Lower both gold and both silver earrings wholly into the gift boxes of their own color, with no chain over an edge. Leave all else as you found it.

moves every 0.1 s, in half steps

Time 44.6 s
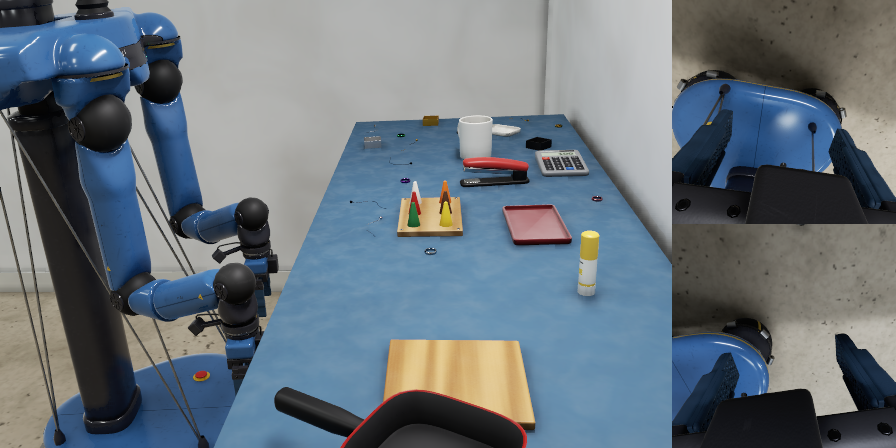C522 R443700527500600500499500400094e381665571 L440700613500600500499500400094e390664671

hold
R500498500 L500498500
R500492500e500494500 L500492500e500492500
R500486500e500484500 L500484500e500484500
R500480500e500478500 L500478500e500478500
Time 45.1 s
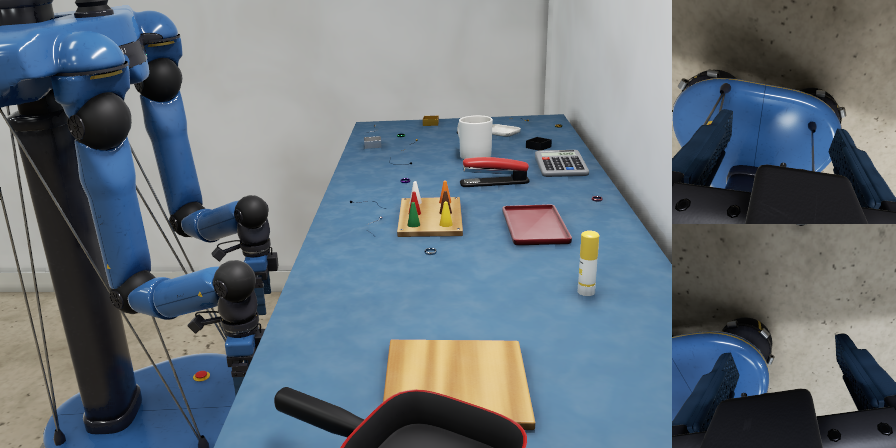C522 R443699527500600500499500400094e381663571 L440698614500600500499500400094e390662671

R500472500e500472500 L500474500e500472500
R500466500e500466500 L500468500e500466500
R500460500e500462500 L500460500e500462500
R499456501e500460500 L500454500e501460499
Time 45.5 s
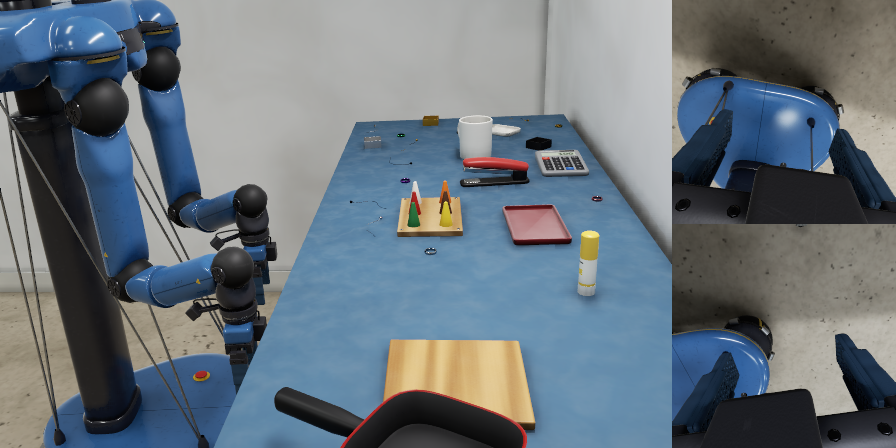C522 R443691527500600500499500400094e381656571 L440690614500600500499500400094e390655671

R500450500e501460499 L500450500e503460497
R500452500e501460499 L500454500e501460499
R500456500e501460499 L500456500e500460500
R500460500e500460500 L500460500e500460500
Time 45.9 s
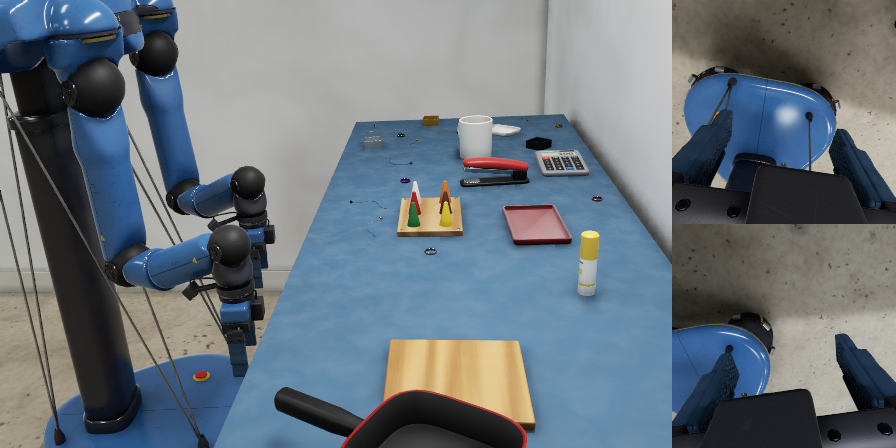C522 R443680527500600500499500400094e381647571 L441680613500600500499500400094e390646670

R500460500e500460500 L500462500e500460500
R500460500e500460500 L499460501e500460500
R500462500e499460501 L499462501e499460501
R500462500e499460501 L500462500e500460500
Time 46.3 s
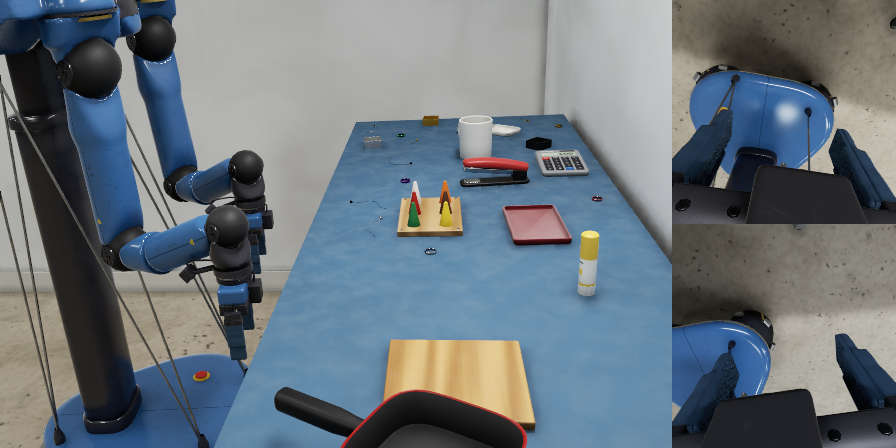C522 R443672527500600500499500400094e381638571 L440672614500600500499500400094e390637670

R499458501e500460500 L500458500e501460499
R499458501e500460500 L500458500e500460500
R500462500e500460500 L500462500e500460500
R500460500e500460500 L500460500e500460500
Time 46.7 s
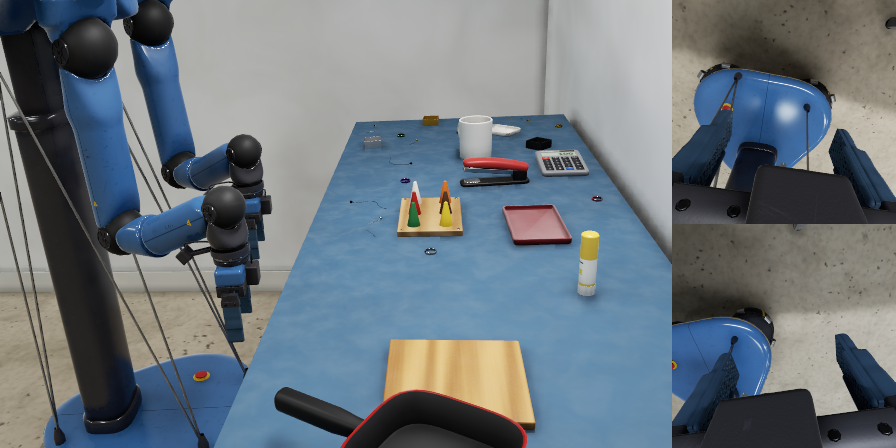C522 R443662527500600500499500400094e381629571 L441662613500600500499500400094e390628670

R500460500e500460500 L500458500e500460500
R500460500e500460500 L500460500e500460500
R500462500e500460500 L500462500e499460501
R500458500e500460500 L500460500e500460500
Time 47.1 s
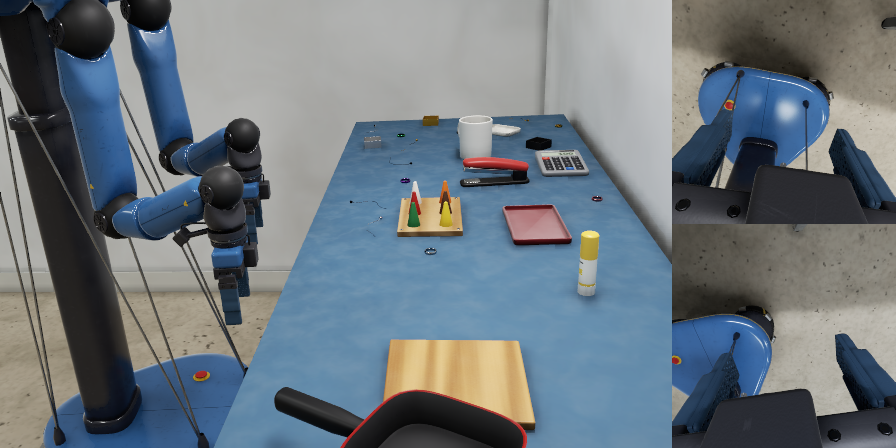C522 R443653527500600500499500400094e381620571 L441653613500600500499500400094e390619670

R500458500e500460500 L500460500e500460500
R500460500e500460500 L499460499e500460500
R500460500e500460500 L497458500e500460500
R500460500e500460500 L499460501e500460500
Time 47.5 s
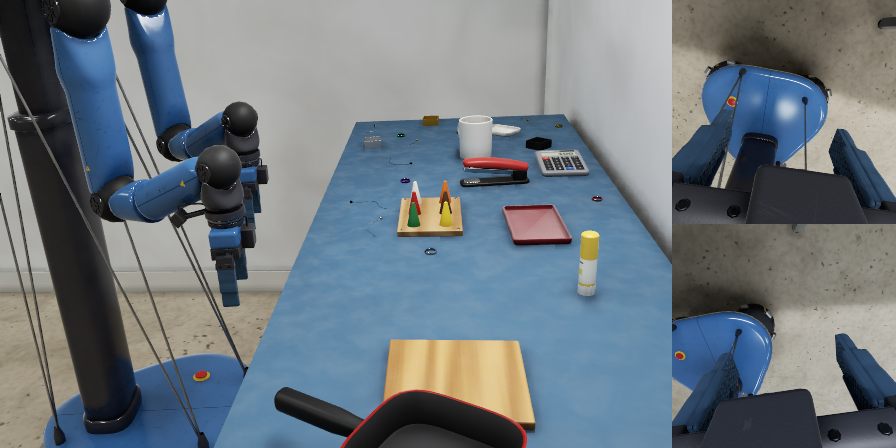C522 R443644527500600500499500400094e381611571 L440644613500600500499500400094e390610670

R500462500e499460501 L500462500e500460500
R500460500e500460500 L500460500e500460500
R500458500e500460500 L500458500e500460500
R500458500e500460500 L500458500e500460500
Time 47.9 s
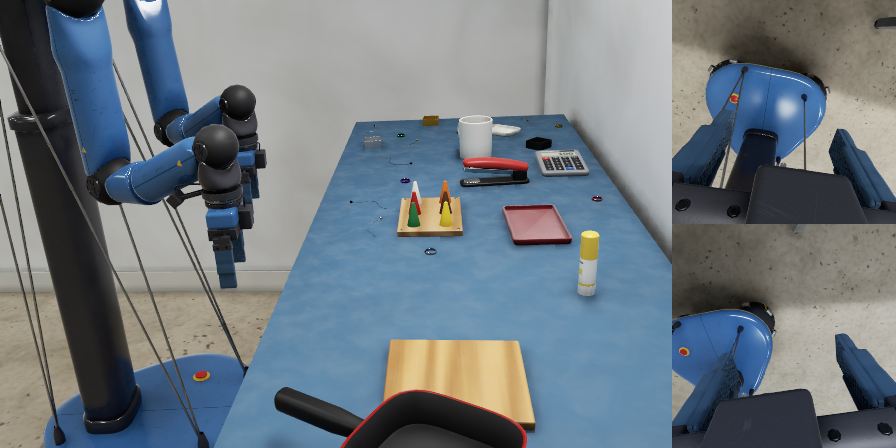C522 R443635527500600500499500400094e381602571 L440635613500600500499500400094e390601670

R500458500e500460500 L500458500e500460500
R500460500e500460500 L500460500e500460500
R500462500e499460501 L500462500e500460500
R499460501e499460501 L500460500e500460500
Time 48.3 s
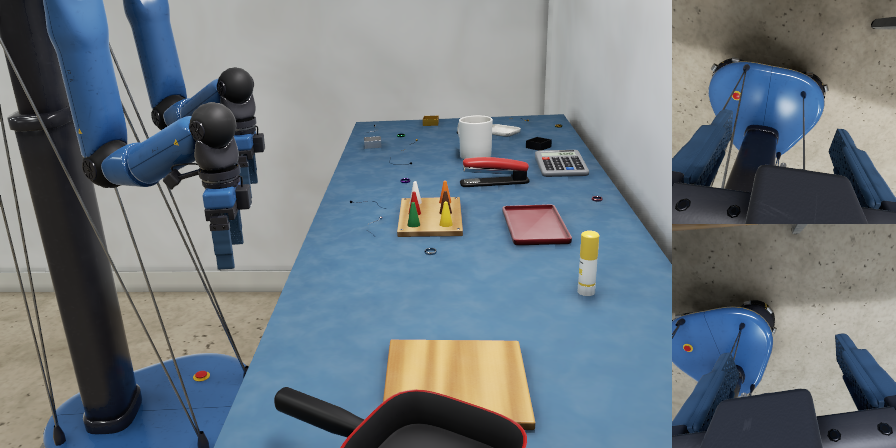C522 R443626527500600500499500400094e381593571 L440626613500600500499500400094e390592670

R499460501e500460500 L500460500e500460500
R500462500e500460500 L500460500e500460500
R500460500e500460500 L500460500e500460500
R500458500e500460500 L500460500e500460500
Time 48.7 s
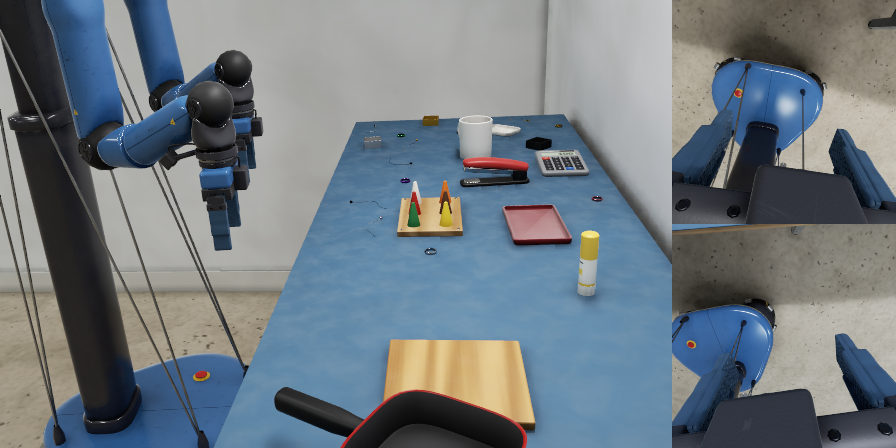C522 R443617527500600500499500400094e381584571 L440617613500600500499500400094e390583670

R500460500e500460500 L500460500e500460500
R500464500e499460501 L500464500e499460501
R500470500e497460503 L500470500e497460503
R500478500e497468503 L499478501e497468503
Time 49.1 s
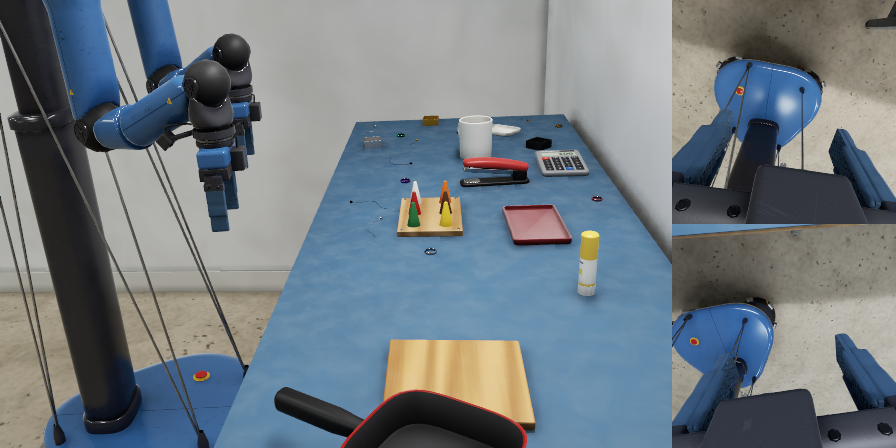C522 R443610527500600500499500400094e381575571 L440609613500600500499500400094e390574671

R500484500e499482501 L500484500e499482501
R500490500e500492500 L500490500e500492500
hold
hold
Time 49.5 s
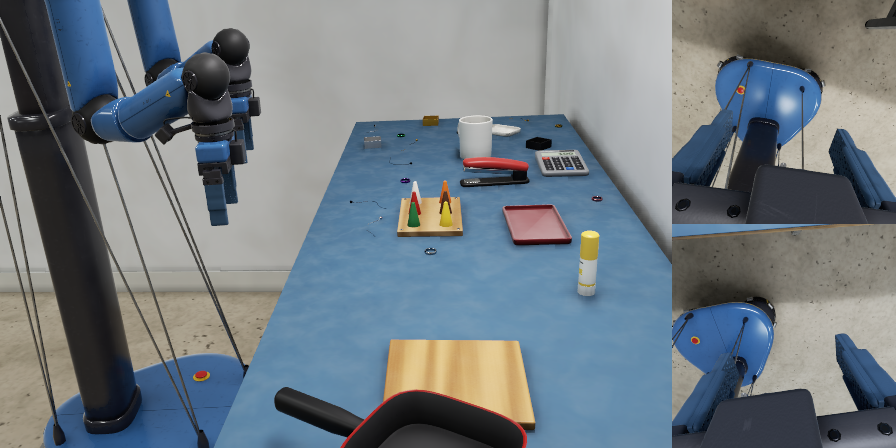C522 R443608527500600500499500400094e381572571 L440607614500600500499500400094e390571671

hold
hold
B501501497
B505504488
B511509474
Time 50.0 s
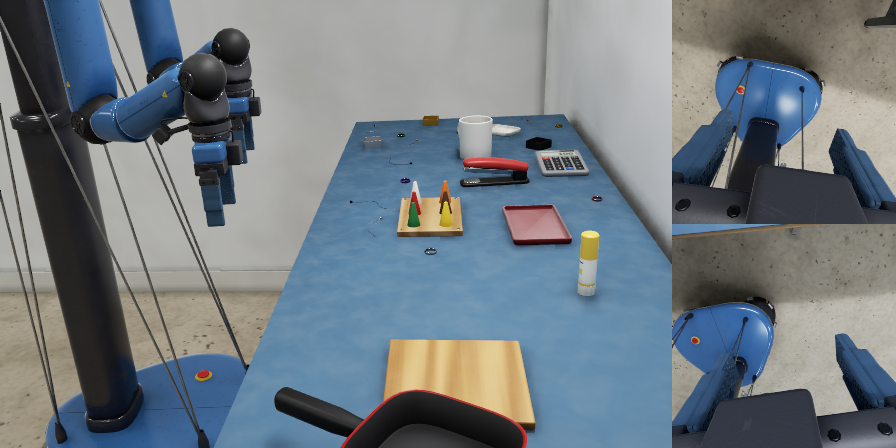C522 R441607526500600500496500400094e381572572 L441607612500600500496500400094e391571671

B516514460
B521518449
B525520440
B528522433
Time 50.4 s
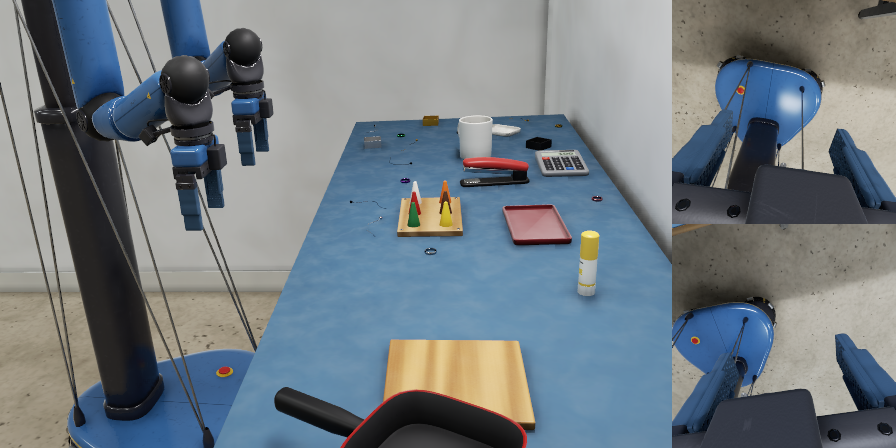C522 R434607522500600500479500402094e382572576 L449607607500600500479500402094e407571673

B529523430
B529522430
R499500499 B527521434
B524519441
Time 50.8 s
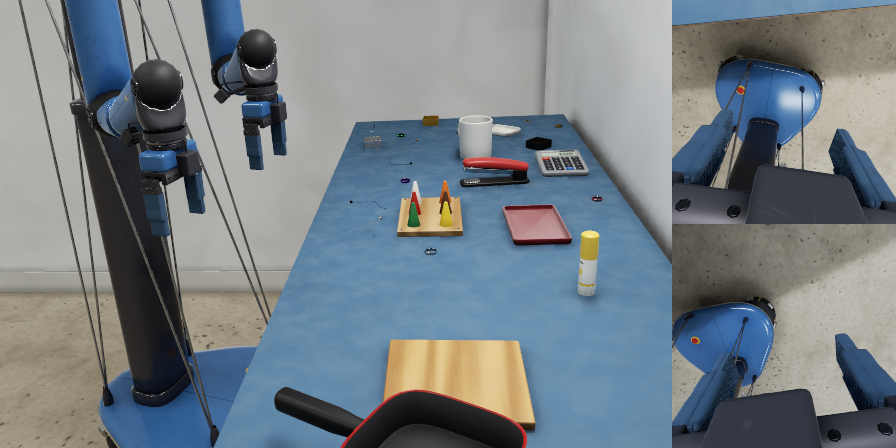C522 R424608518500600500459500409094e384572583 L456607598500600500459500409094e429571672

B520516451
B515512462
B509508476
B503504490
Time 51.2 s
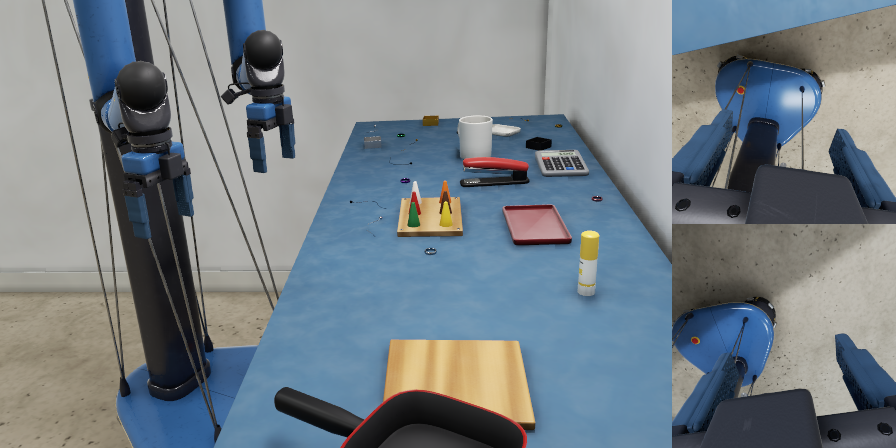C522 R419608517500600500450500413094e386572586 L459607594500600500450500413094e442571669

hold
hold
hold
hold
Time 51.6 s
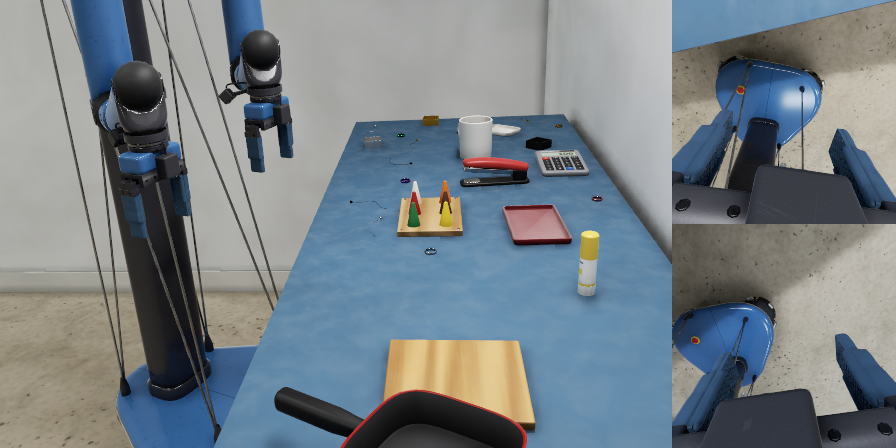C522 R418607517500600500450500413094e386572586 L458607594500600500450500413094e442571669

hold
hold
hold
hold
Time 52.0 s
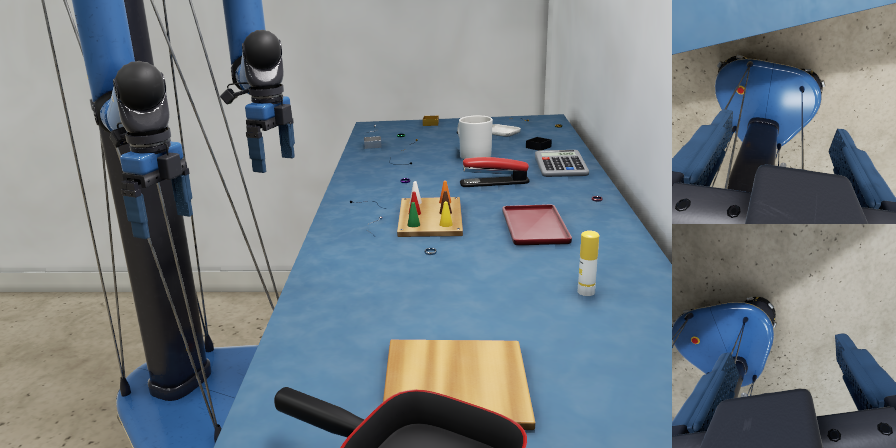C522 R419607517500600500450500413094e386572586 L459607594500600500450500413094e442571669

L514502494500492500460
L532508486500482500460
L547512478500476500460
L557512473500470500460
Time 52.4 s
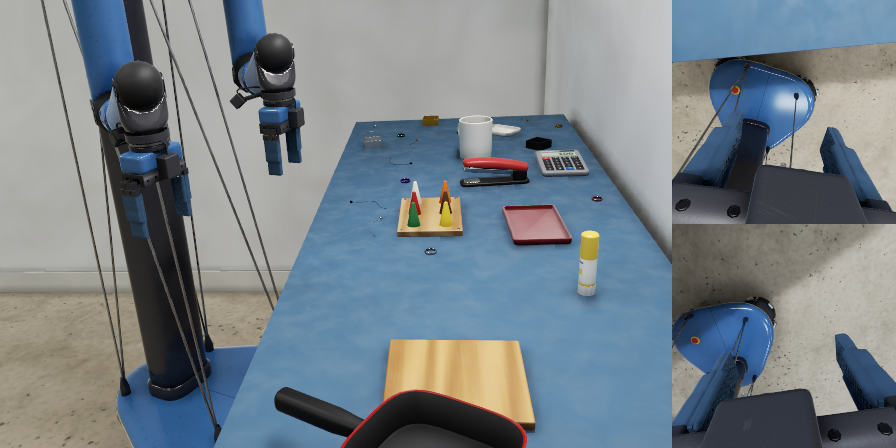C522 R419607517500600500450500413094e386572586 L466609590500600500464500407069e443571665

L561512472500466500460
L561514472500466500467
L562514470499466499500
L564514471499466499500
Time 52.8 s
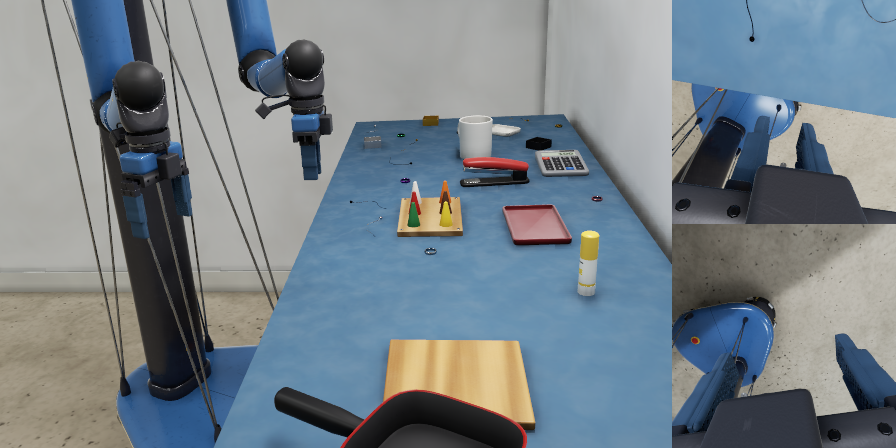C522 R419607517500600500450500413094e386572586 L480612584500600500490500401028e449568657

L564514471501466499500
L562514470501466499500
L562514470499466499500
L562514470499466499500
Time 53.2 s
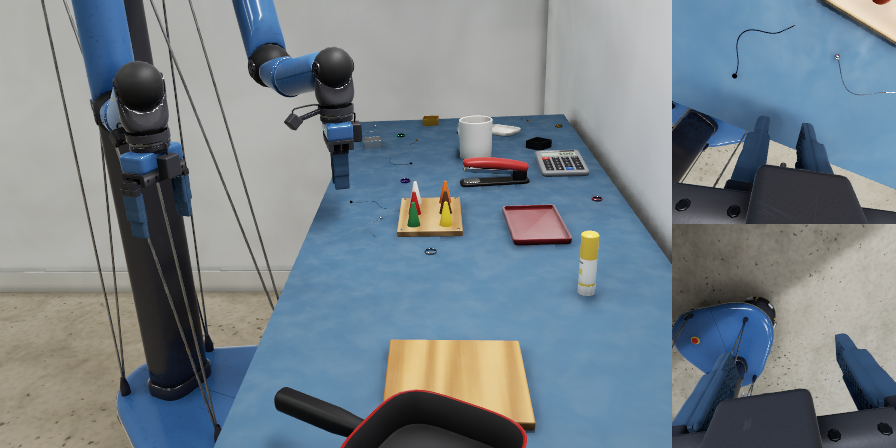C522 R419607517500600500450500413094e386572586 L495616577500600500517500401028e456565648

L561514472499466499500
L561516472499468499500
L558522475499470499500
L551526476500472500500
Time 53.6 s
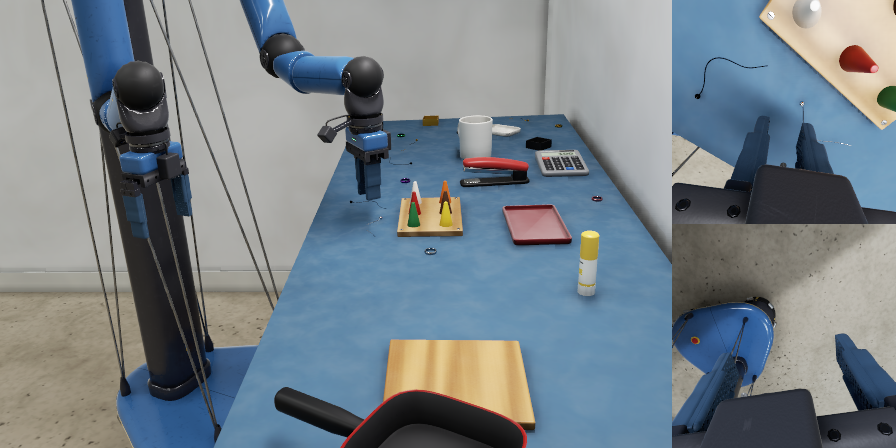C522 R419607517500600500450500413094e386572586 L508621571500600500540500409028e464559639

L535524483500480500500
L519520491499490499500
L508512497499496499500
L503502500
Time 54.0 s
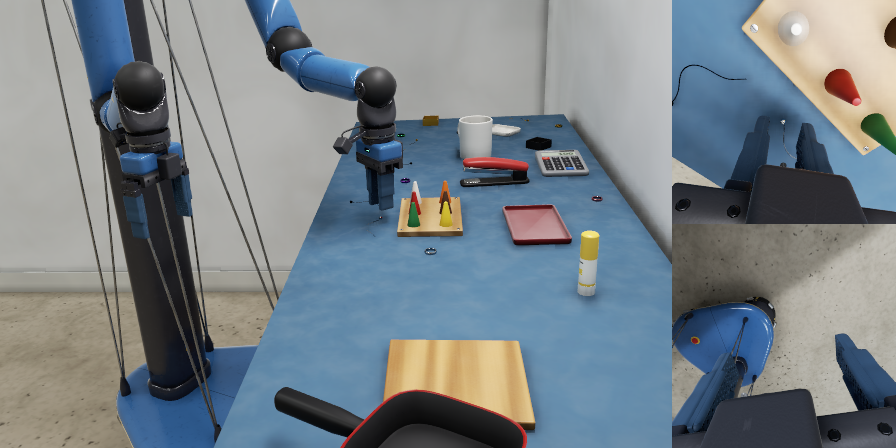C522 R419607517500600500450500413094e386572586 L512624569500600500547500412028e468555635

hold
hold
L500502500
L499506499
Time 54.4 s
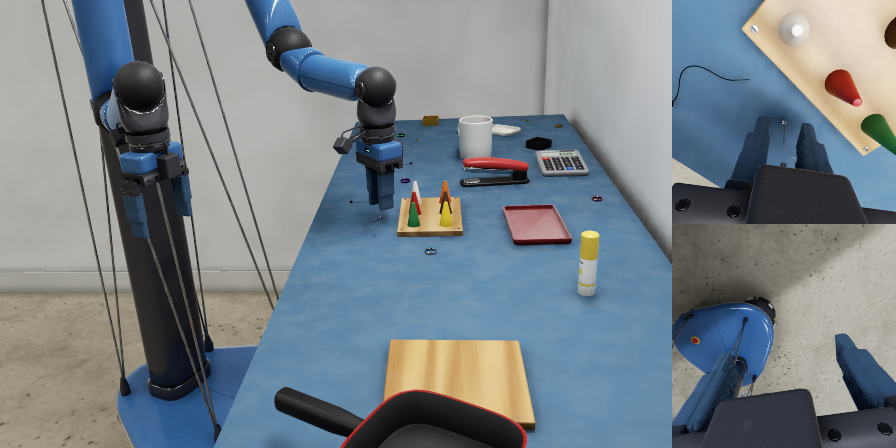C522 R419607517500600500450500413094e386572586 L512625569500600500547500412028e469555635

L499508499
L499508499
L500510500
L500510500
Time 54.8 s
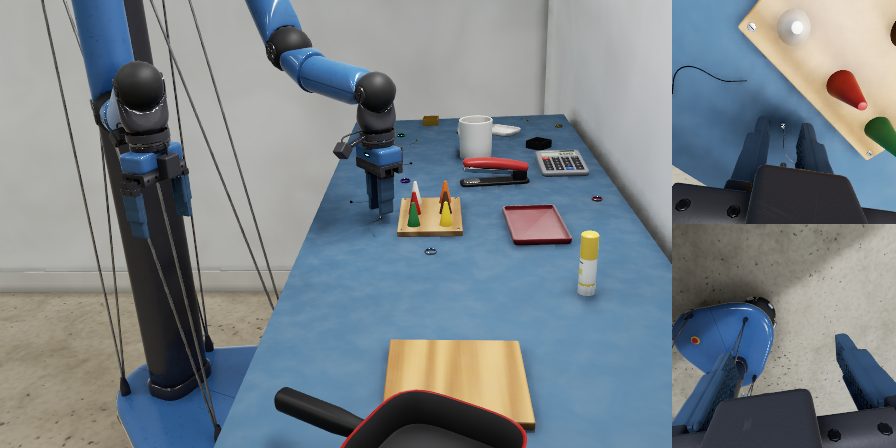C522 R419607517500600500450500413094e386572586 L512627569500600500547500412028e469554635

L500510500
L499510499
L499510499
L500510500
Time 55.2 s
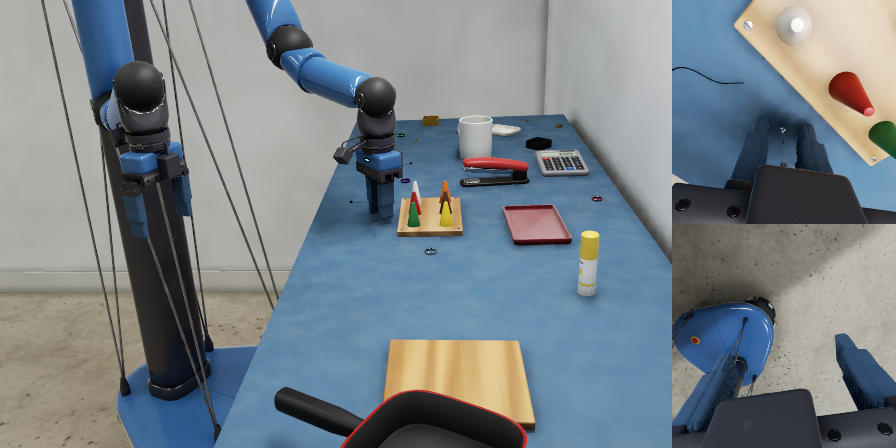C522 R419607517500600500450500413094e386572586 L512629568500600500547500412028e469554634

L500510500
L499510501
L500510500
L500510500
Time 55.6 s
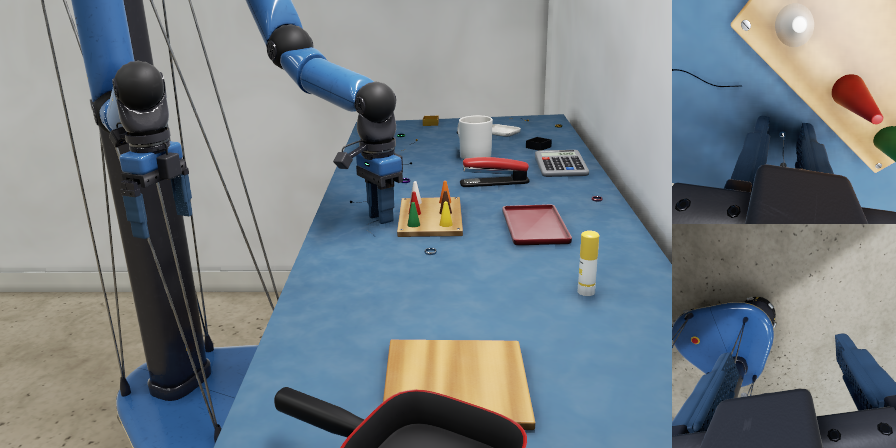C522 R419607517500600500450500413094e386572586 L512631568500600500547500412028e469553633

L500512500
L500500500
hold
hold
